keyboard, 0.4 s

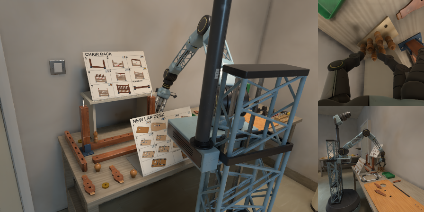R 29 604 1535, -27 96 -2, -13 -6 -99, 36, tips 0 -31 176, 30 125 157, 0 29 178, -30 124 157. Base. Camera 1469, 2 35 93, 100 -6 0

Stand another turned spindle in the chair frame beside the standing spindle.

> a1 f28 w1
